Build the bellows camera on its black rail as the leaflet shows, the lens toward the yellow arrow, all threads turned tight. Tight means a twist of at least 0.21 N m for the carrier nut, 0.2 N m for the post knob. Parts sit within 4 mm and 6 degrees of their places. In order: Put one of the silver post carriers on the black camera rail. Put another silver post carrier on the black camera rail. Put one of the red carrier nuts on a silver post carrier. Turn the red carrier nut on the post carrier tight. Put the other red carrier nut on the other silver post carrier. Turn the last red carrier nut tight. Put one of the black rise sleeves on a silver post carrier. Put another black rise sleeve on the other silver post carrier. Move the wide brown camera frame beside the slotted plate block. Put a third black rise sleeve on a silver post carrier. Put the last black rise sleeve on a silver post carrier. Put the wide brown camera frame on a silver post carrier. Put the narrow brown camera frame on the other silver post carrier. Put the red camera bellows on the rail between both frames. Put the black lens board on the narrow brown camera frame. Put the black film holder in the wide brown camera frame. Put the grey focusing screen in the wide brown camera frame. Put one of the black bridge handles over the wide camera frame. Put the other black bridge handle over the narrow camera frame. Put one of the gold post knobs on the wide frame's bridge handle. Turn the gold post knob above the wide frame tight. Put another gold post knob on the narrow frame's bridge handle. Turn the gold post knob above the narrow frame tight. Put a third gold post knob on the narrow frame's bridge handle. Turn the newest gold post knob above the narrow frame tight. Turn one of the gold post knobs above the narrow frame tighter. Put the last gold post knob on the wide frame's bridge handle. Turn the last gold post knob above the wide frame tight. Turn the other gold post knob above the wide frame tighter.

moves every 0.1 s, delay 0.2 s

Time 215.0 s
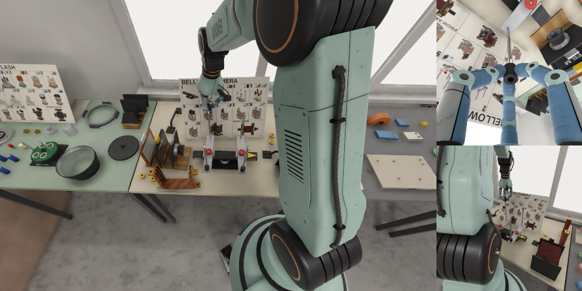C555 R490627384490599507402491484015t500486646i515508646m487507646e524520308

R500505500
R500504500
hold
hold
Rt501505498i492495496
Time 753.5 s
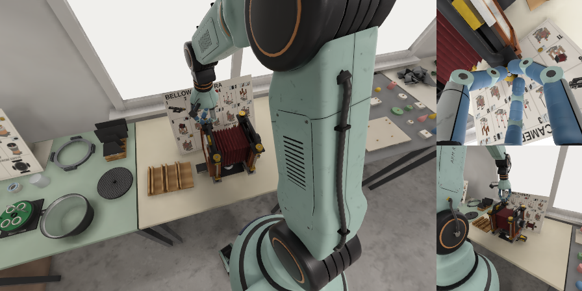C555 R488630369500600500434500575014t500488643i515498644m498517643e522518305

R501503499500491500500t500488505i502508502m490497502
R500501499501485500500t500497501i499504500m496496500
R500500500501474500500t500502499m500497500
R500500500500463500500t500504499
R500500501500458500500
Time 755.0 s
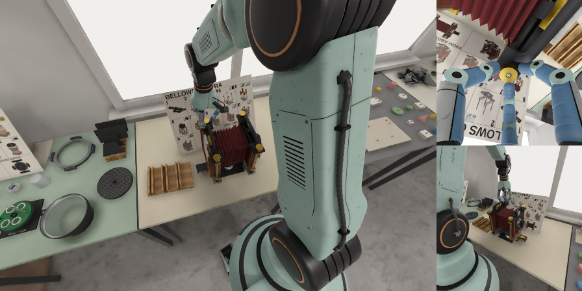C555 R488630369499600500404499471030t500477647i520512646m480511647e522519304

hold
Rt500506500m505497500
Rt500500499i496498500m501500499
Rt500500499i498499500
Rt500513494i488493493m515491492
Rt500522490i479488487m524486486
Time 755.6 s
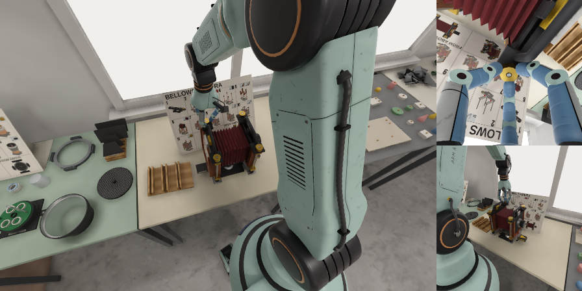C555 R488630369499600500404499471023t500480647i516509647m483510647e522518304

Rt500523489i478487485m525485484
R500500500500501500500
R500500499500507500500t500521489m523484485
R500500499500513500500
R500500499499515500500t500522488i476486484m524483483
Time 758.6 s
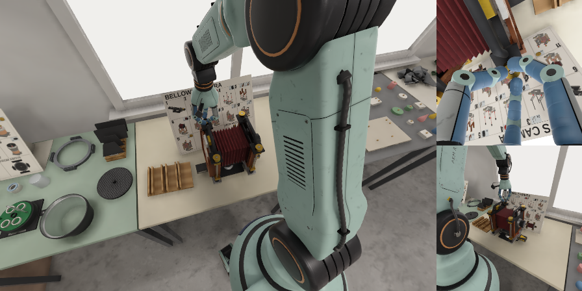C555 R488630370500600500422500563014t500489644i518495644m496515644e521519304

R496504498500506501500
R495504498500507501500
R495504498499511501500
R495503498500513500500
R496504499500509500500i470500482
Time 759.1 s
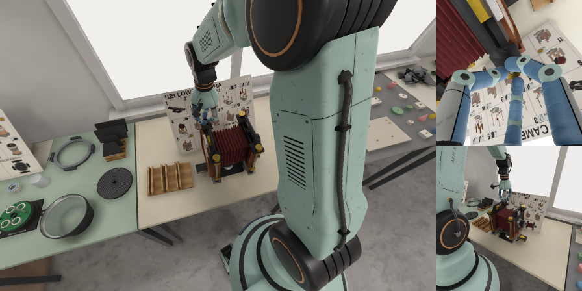C555 R488630370500600500432500573014t500490643i515491642m497517644e521518304

Ri477500486
hold
hold
R498500500500500500500
hold
hold
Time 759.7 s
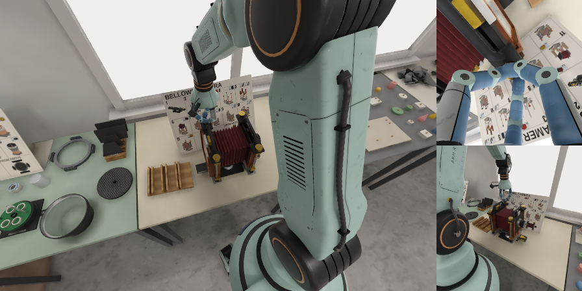C555 R488630369501600500438500579010t500490643i509492639m498517644e521519304

hold
R500500500500500500500
hold
hold
Rt500519487i478500485
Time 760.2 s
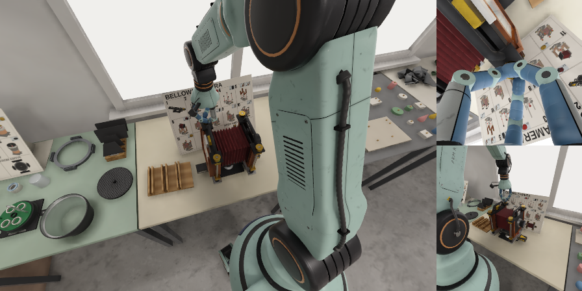C555 R489630369501600499439501579010t500490643i509493639m498517643e522519304

R499500500t500518488i481497486m520477479
R498502499500496501500t500510493i488501492m514481486
R497503499501494502500t500495500i503509502m499490497
R497503499501494501500t500486503i514516507m486497503
R497503499500495500500t500485504i515516507m483500503
R499503498499496500500t500485505i512511505m483501504
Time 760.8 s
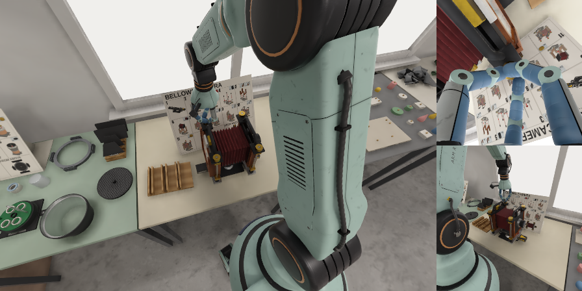C555 R488630370500600500435499576011t500487643i511497640m498516643e522518304

R500503499499495501500t500495502i510511506m489497502
R500502500500491500500t500501501i504508504m496496501
R500500500501485500500t500503500i499503501
R500500500500473500500i498500500
R500500500500462500500t500501499i498499499
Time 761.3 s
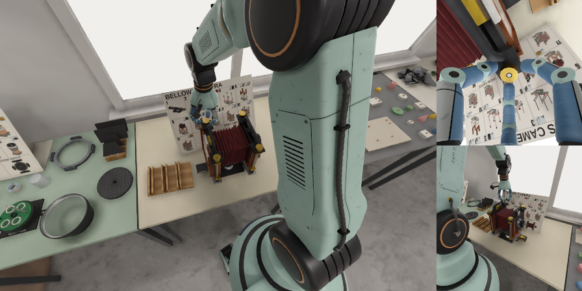C555 R488630369500600500425500566035t500474647i523513647m479512647e522519304

R500500500500457500500
R500500500501457499500t500501500i498499500m501500500
R500500500501457499500t500501500i499499500
R500500500500461500500i499499500
R500500500500477500500
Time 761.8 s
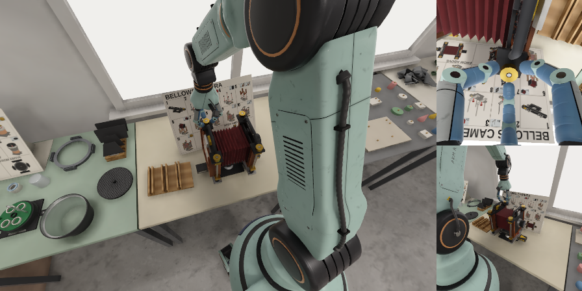C555 R488630369500600500400500499031t500476647i521512647m480511647e522519304

hold
hold
Rt500501500i499499500m502499500
Rt500505500i495497500m505497500
hold
Rt500505500i495497500m505497500
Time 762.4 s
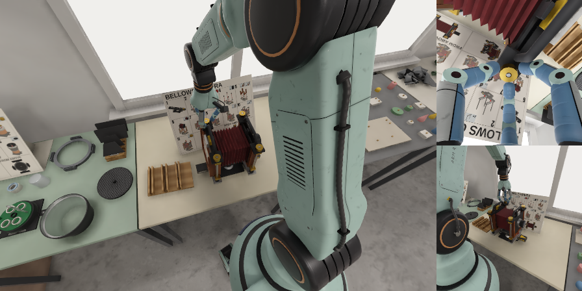C555 R488630369500600500404500471029t500478647i520511647m481511647e522519304

Rt500500499i495497500m501500499
Rt500506497i492496496m509495495
Rt500517492i480489487m522487487
Rt500521490i476486483m526485483
hold
R501500500500504500500t500519490
R500501500500510500500m524485484
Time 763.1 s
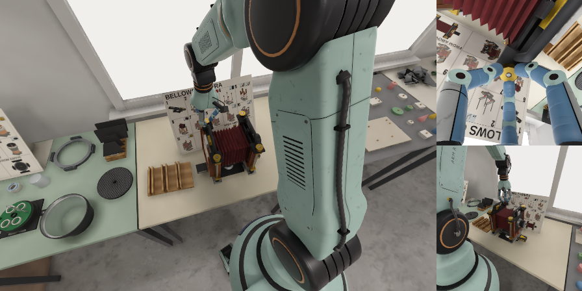C555 R488630369500600500404500471019t500482646i514508646m485509646e522519304

R500501500500515500500t500519490i476486483m525484483
R501504500499516500500m522487485
R501504499499516500500t500515491i477488484m522486484
R501504499499516500500t500516491i475487483m522485483
R501504499500514500500t500517490i474487481m523483481
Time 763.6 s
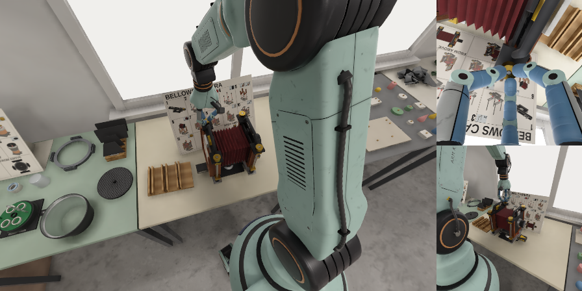C555 R488629370500600500401500489011t500487644i513506645m490508645e522518304

R501504499500510500500t500518490i473487481
R500504499500507500500t500518489i472487479m524481480
R500504499499506500500t500519489i471487479m524481479
R500504499499506500500t500520488i470486478m525480478
R501505499500506500500t500520487i469486476m526480476
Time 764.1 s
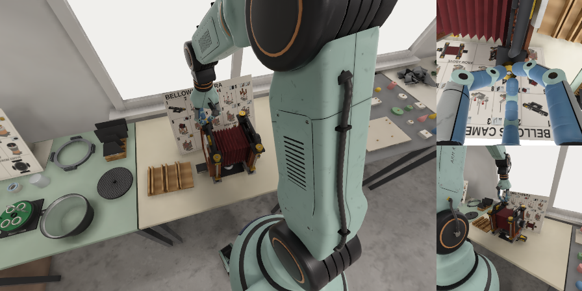C555 R488629370500600500401500511012t500487644i515504645m491510645e522518304

R501505499500508500500
R500505499500513500500
R500504499499516500500
R501504499499516500500
R501504499500516500500
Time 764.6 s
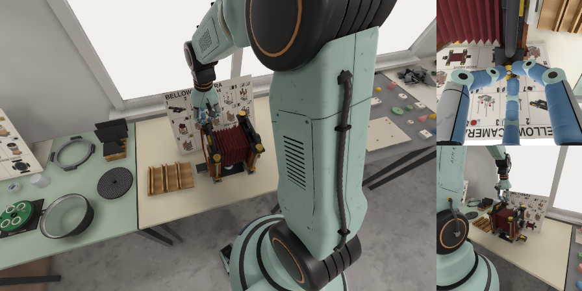C555 R488629370500600500403499525012t500488644i515503645m492512645e522518304

R500504499500516500500
R500504499500514500500
R500504499500510500500
R500504499499507500500
R500504500499506500500
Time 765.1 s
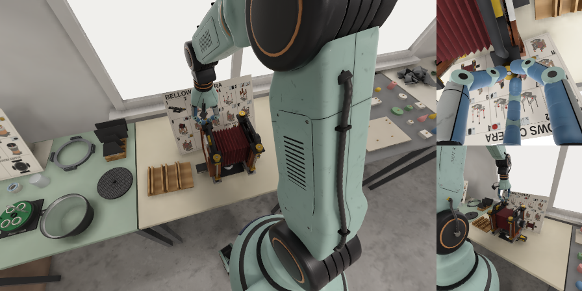C555 R488629369499600500414499551013t500488643i516501645m494514644e522518304

R500504500500506500500
R499504499500505500500
R499504499500508500500
R500504500500513500500
R499504500500516500500
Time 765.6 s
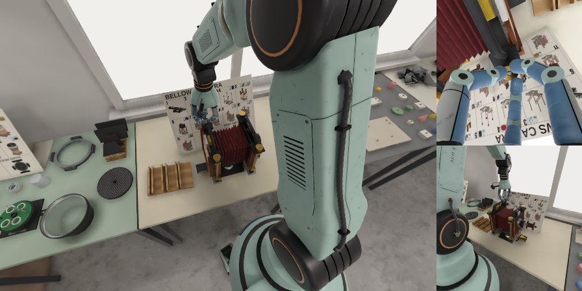C555 R488630369499600500421500561014t500488643i516499645m495515644e522518304

R499504500500516500500
R499504500500512500500
hold
hold
R500500501
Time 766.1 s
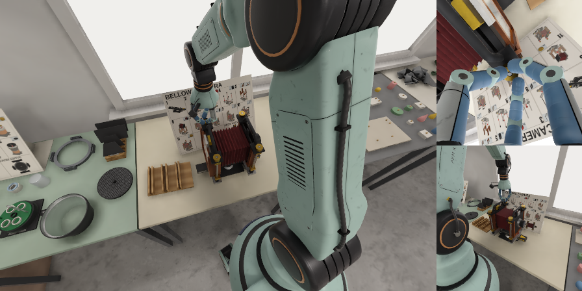C555 R488630369500600500438500578014t500489643i516497644m498517643e522518304

hold
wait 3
R500500500500500500500
hold
hold
hold
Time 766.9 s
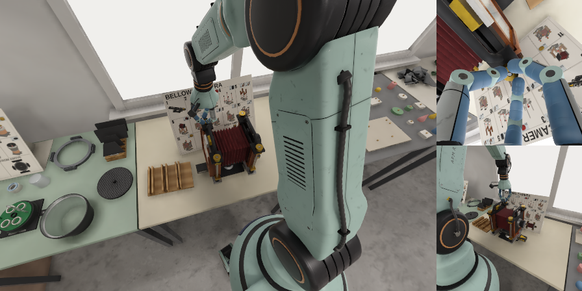C555 R488630369500600500438500579014t500489643i516497644m498517643e522518304

R500502500500497500500t500518490i469492479m519476480
R500503500500494501500t500510495i478497487m511481488
R500503500500494501500t500497501i494506498m496490498
R500504501500495500500t500489504i505511502m485496503
R500504501500496500500t500487504i507513503m483497503
R501504500500496500500t500487504i509511503m485499503
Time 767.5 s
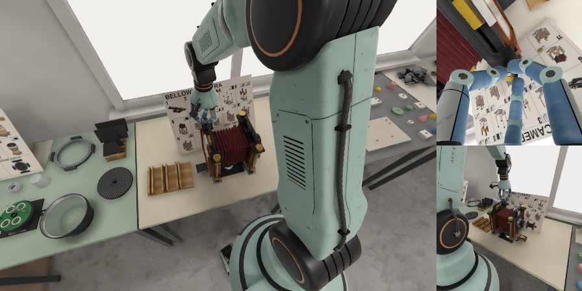C555 R488630369499600500434500575014t500488643i515498644m497517644e522518304

R501504499500492500500t500486505i503506501m491499501
R500501500501485500500t500496501i499502500m498499500
R500499500501473500500t500502500m501499500
R500499500500463500500t500504499
R500500500500458499500
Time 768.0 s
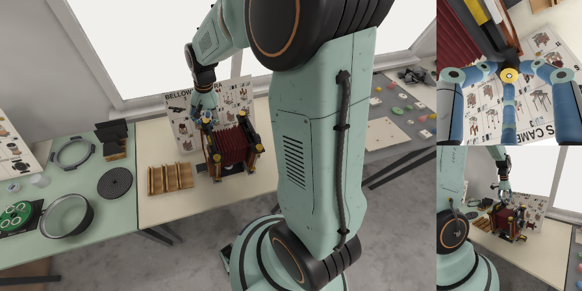C555 R488631369499600500420499560035t500473647i521512647m478512647e522519304

R500500500501457499500
R500500500501458500500
R500500500500460500500
R500500500500475500500
hold
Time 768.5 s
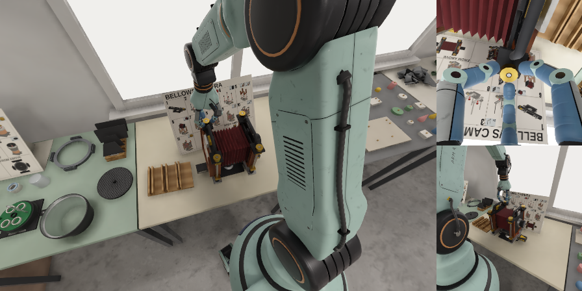C555 R488630369499600500400499493031t500477647i520512646m480512647e522518304

hold
hold
Rt500505500i496497500m504498500
hold
Rt500505500i496497500m505497500
Rt500501500i496498500m505497500
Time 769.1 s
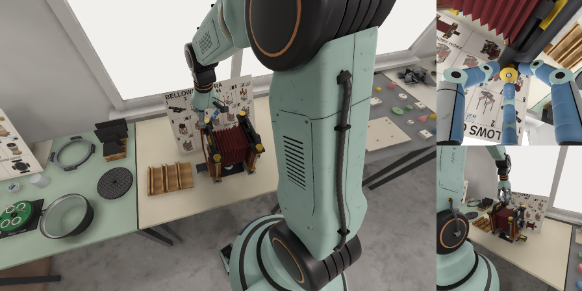C555 R488630369499600500404499471029t500478647i519511646m480511647e522518304

Ri498499500m500500499
Rt500511495i488493493m513492493
R500501500t500521489i476486484m525486483
Rt500524487i473484480m529483480
R500500500500503500500t500519490i478487485m523486485
R500501500500510500500t500520489i477486484m524486484
R501503500499514500500i478487484m521488485
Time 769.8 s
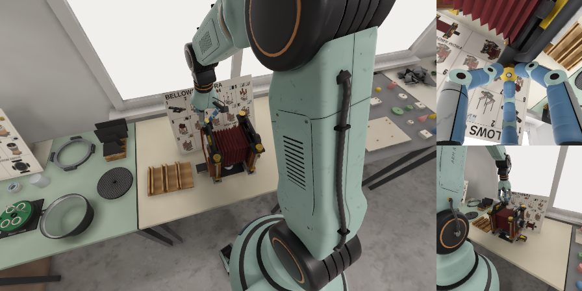C555 R488630369499600500404499471018t500483646i514508646m485509646e522519304

R501504499499516500500t500516491i476487484m522487484
R501504499500516500500t500517490i475487483m522485483
R500504499500516500500t500518489i474486481m523484482
R500504499499514500500i473486481m523483481
R500504499499510500500t500519488i472486479m524482480
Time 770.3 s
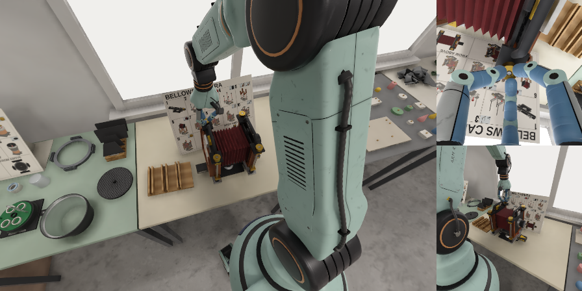C555 R488630369499600500400499495012t500487644i514506645m490509645e522518304

R500504499500507500500t500520488i471486478m524481479
R500504499500506500500t500521487i469486477m525481478
R500504499499506500500
R500504499499506500500
R500504499500509500500
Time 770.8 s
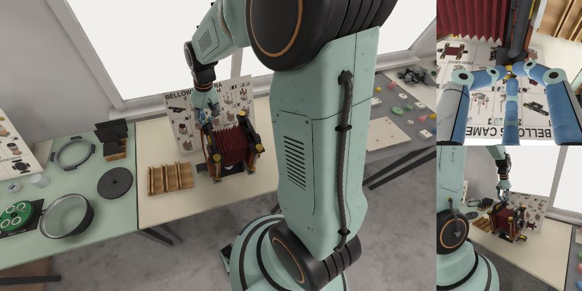C555 R488629370499600500401499512012t500488644i515504645m491510645e522518304

R500504499500513500500
R500504499500515500500
R500504499500516500500
R500504499500517500500
R500504499499517500500
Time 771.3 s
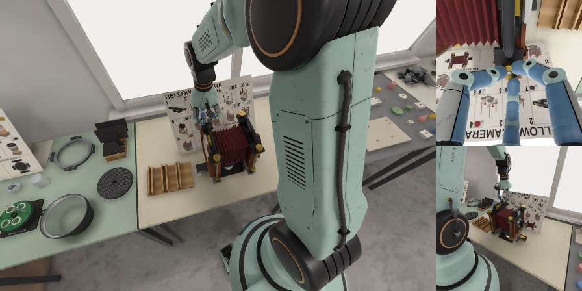C555 R488629369500600500405499530012t500488644i516502645m492512644e522518304

R500504499499514500500
R500504499500510500500
R500504499500507500500
R500504500500506500500
R500504500500506500500
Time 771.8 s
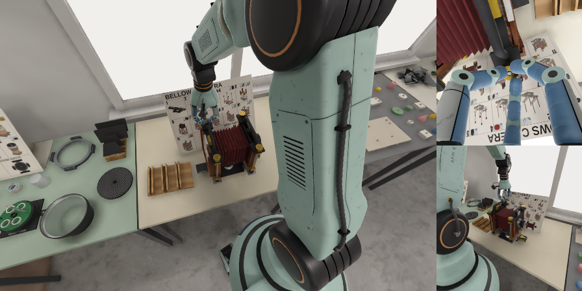C555 R488629369500600500416500554014t500488643i516500645m494515644e522518304

R499504500500506501500
R499504500500509501500
R499504500500513500500
R499504500500515500500
R499504500500516500500
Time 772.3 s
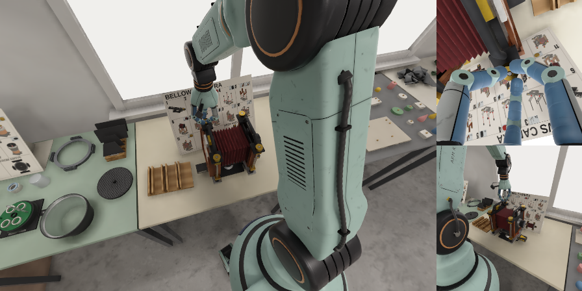C555 R488630369500600500424500565014t500489643i517499644m496516644e522518304

R499504500500513501500
hold
R500504501500502500500
hold
hold
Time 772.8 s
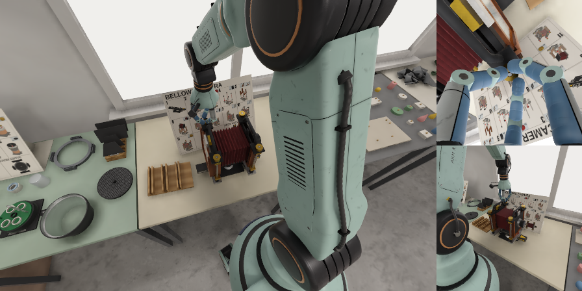C555 R488630369499600500438500578014t500489643i516497644m497517643e522518304

R500500501
hold
hold
hold
R500500500500500500500
hold
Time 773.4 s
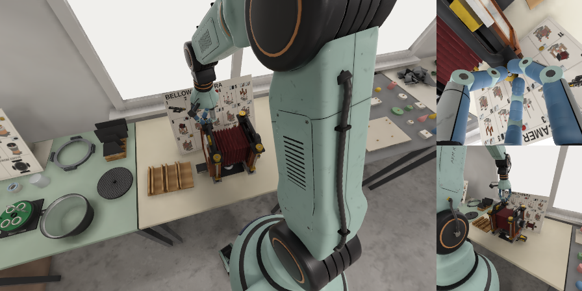C555 R488630369500600499439501579014t500489643i516497644m497517643e522518304

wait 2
R500502501500497500500t500518489i471491479m520478480
R500503501500494501500t500511494i478495487m513482487
R500504501501494501500t500497500i494503497m499491497
R500504501501495500500t500489503i506509502m487497503
R500503501500495500500t500487504i508511503m484499504
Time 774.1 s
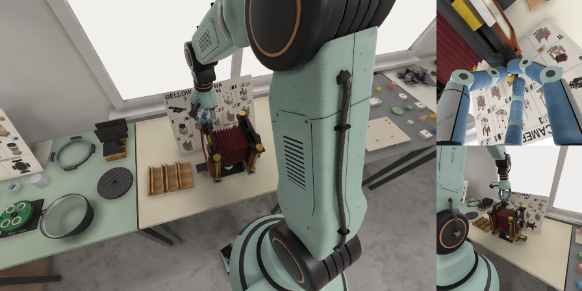C555 R488630369499600500435500576014t500489643i515497644m498517643e522519305

R501503500500495500500t500487505i509511504m484500504
R501502500500492500500t500490504i502509502m487499503
R500500500500486500500t500499501i498505501m494496501
R500500500500474500500t500502500i498502500m500497500
R500500500500463500500t500503499
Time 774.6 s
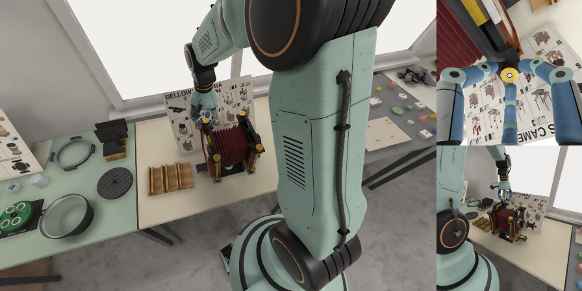C555 R488630369500600500426500567036t500473648i522511647m478514647e522519304

R500500500501458500500t500502499
R500500500501457500500
R500500500500457500500
R500500500500460499500
R500500500500475499500
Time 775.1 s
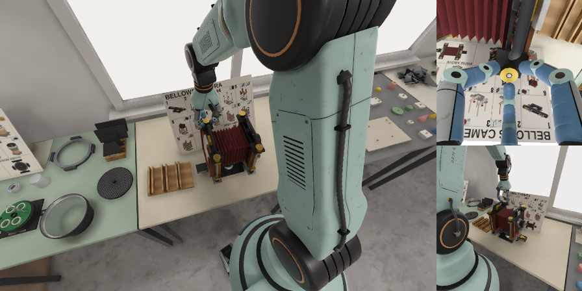C555 R488630369499600500400499493031t500477647i520512647m479512647e522519305

R499500500500491500500
hold
hold
Rt500505500i495497500m505497500
hold
Rt500505500i495497500m505497500
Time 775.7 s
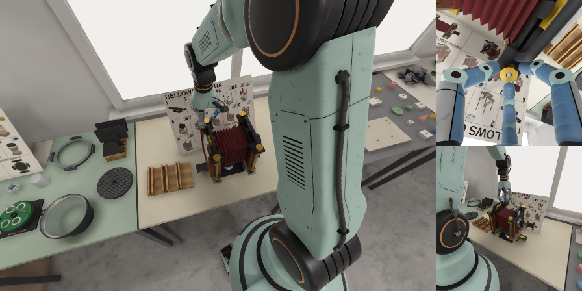C555 R488630369499600500404499471029t500478647i519511647m480511647e522519305

Rt500500499i495497500m506497500
Rt500505498i494496497m507496497
Rt500516492i481489488m520489487
Rt500525487i471483478m530483477
Rt500525486i470483477m530482477
R501499499500501500500t500519490i477486484m523486484
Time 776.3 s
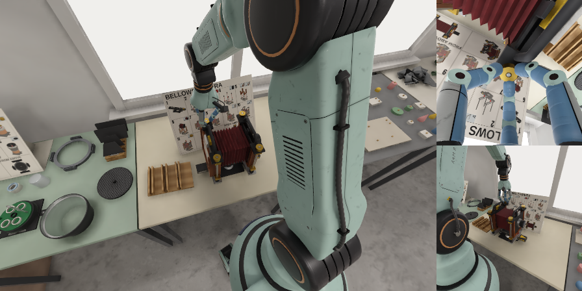C555 R488631369500600500404499471019t500482646i514509647m485509647e522519305

R501499499500507500500t500520490i476485483m524484483
R500499499500513500500t500523488i473484480m527482480
R500499499500516500500t500525485i470482476m530481476
R501499499500516500500t500526485i468483475m531480475
R501500498500516500500i466484474m530481476
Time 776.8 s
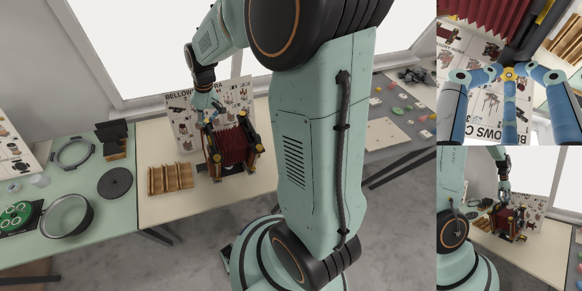C555 R488631369500600500401500486018t500482646i516507646m486508646e522519304

R501503498499516500500t500519488i470485477m529486478
R500504499499517500500
R500504499499516500500
R500504498500512500500
R500504498500508500500
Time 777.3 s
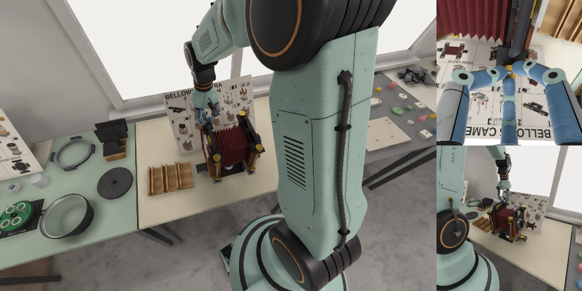C555 R488629370500600500401500513012t500488643i516504646m489507645e522518304

R500504498499506500500
R500504498499506500500
R500504498499506500500
R500504498499507500500
R500504498499511500500
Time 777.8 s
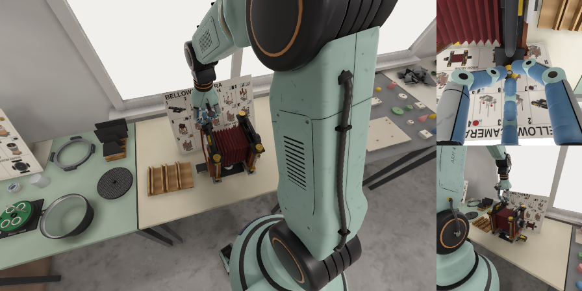C555 R488629370499600500403499526012t500488643i516502646m489508645e522518304

R500504498499514500500
R500504498499516500500
R499504498499516500500
R499504498499512500500
R499504498500508500500
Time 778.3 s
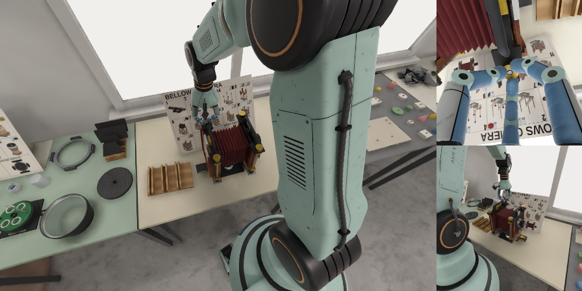C555 R488629370499600500412499547013t500488643i518500645m491511645e522518304

R498504498500507500500
R498504498499506500500
R498504498499506500500
R498504497499506500500
R497504497499506500500
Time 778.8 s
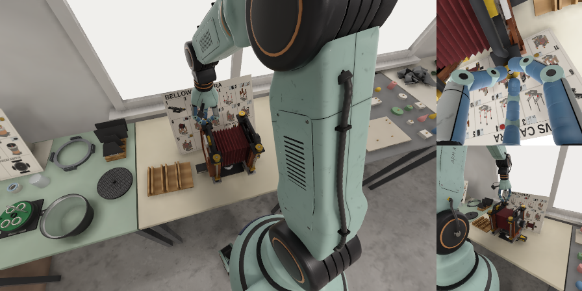C555 R488630370500600500419500559014t500488643i518496645m493513644e522518304

R497504497499506500500
R497504497500506500500
R497503498500506500500
R497504498499506501500
R498504499499506501500
